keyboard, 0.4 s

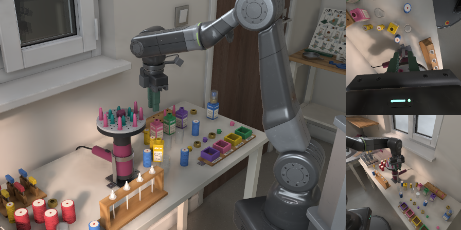R -50 579 1184, 0 100 0, 50 0 -87, 21. Base. Camera 831, 1 46 89, 100 -2 0

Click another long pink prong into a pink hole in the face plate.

> d6 f30 w94
